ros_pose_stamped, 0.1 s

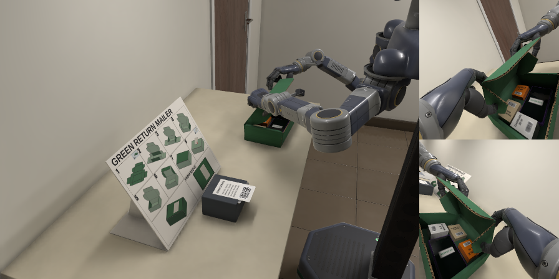R 493 -100 150, 23 51 -83, 69 51 51, 39, tips 14 20 124, 24 76 125, 6 72 125, -10 40 62, -21 39 55. L 489 102 151, 24 -49 -84, -71 50 -50, 43, tips 14 -18 124, 24 -76 126, 6 -76 125, -10 -40 65, -22 -39 59. Base. Camera 102 1275 742, 40 -76 -51, -89 -46 -2
right_pose: {position: {x: 0.4927, y: -0.0998, z: 0.1503}, orientation: {x: -0.397, y: -0.870, z: -0.293, w: 0.004}}
right_gripper: {position: 0.0389}
right_thumb: {thumb_x: 0.0142, thumb_y: 0.0202, thumb_z: 0.1241}
right_index: {index_x: 0.0235, index_y: 0.0763, index_z: 0.1247}
right_middle: {middle_x: 0.0064, middle_y: 0.0719, middle_z: 0.1245}
right_ring: {ring_x: -0.0096, ring_y: 0.0400, ring_z: 0.0619}
right_little: {little_x: -0.0212, little_y: 0.0389, little_z: 0.0553}
left_pose: {position: {x: 0.4891, y: 0.1017, z: 0.1507}, orientation: {x: -0.413, y: 0.865, z: -0.286, w: 0.004}}
left_gripper: {position: 0.0430}
left_thumb: {thumb_x: 0.0136, thumb_y: -0.0181, thumb_z: 0.1243}
left_index: {index_x: 0.0237, index_y: -0.0764, index_z: 0.1256}
left_middle: {middle_x: 0.0062, middle_y: -0.0759, middle_z: 0.1254}
left_ring: {ring_x: -0.0097, ring_y: -0.0404, ring_z: 0.0648}
left_little: {little_x: -0.0216, little_y: -0.0391, little_z: 0.0586}
base: {forward: 0.0000, left: 0.0000, turn_left: 0.000}

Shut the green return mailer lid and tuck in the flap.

right_pose: {position: {x: 0.4819, y: -0.0994, z: 0.1396}, orientation: {x: -0.343, y: -0.886, z: -0.311, w: -0.028}}
right_gripper: {position: 0.0384}
right_thumb: {thumb_x: 0.0146, thumb_y: 0.0206, thumb_z: 0.1240}
right_index: {index_x: 0.0236, index_y: 0.0762, index_z: 0.1247}
right_middle: {middle_x: 0.0064, middle_y: 0.0730, middle_z: 0.1235}
right_ring: {ring_x: -0.0097, ring_y: 0.0403, ring_z: 0.0621}
right_little: {little_x: -0.0209, little_y: 0.0386, little_z: 0.0558}
left_pose: {position: {x: 0.4776, y: 0.1043, z: 0.1403}, orientation: {x: -0.365, y: 0.877, z: -0.310, w: 0.034}}
left_gripper: {position: 0.0480}
left_thumb: {thumb_x: 0.0155, thumb_y: -0.0146, thumb_z: 0.1243}
left_index: {index_x: 0.0237, index_y: -0.0784, index_z: 0.1256}
left_middle: {middle_x: 0.0062, middle_y: -0.0776, middle_z: 0.1253}
left_ring: {ring_x: -0.0097, ring_y: -0.0407, ring_z: 0.0665}
left_little: {little_x: -0.0214, little_y: -0.0391, little_z: 0.0586}
base: {forward: -0.0001, left: 0.0000, turn_left: 0.000}
